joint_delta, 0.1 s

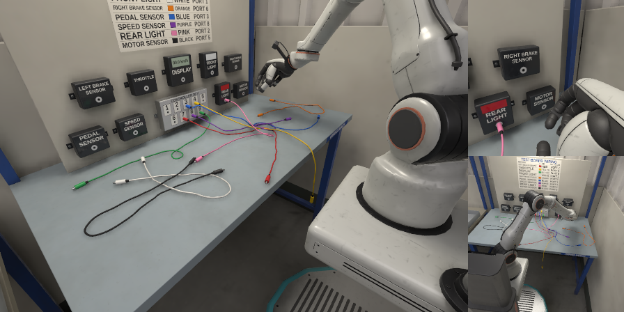R joints 42 33 95 -82 -28 124, 719 -387 136, 51 32 -80, 67 -73 14, 11, tips 24 43 155, 25 90 156, 9 62 105, -14 57 94, -30 56 85. Torso joints 488. Base. Camera 86 503 422, 57 -64 -52, -76 -65 -2

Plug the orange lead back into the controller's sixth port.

R553550423400338587501t500500500i500500500m500500500r500500500l501500499
